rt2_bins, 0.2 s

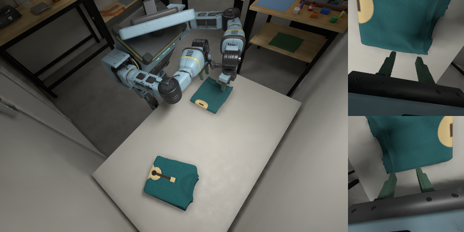R 390 78 942, 13 4 -99, 0 -100 -4, 46. L 538 76 941, 1 4 -100, -1 100 4, 46. Base. Camera 776 -552 1726, -40 32 -86, 78 61 -13

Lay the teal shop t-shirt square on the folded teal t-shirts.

0 128 128 128 128 128 128 148 128 128 128 128 128 128 148 128 109 128
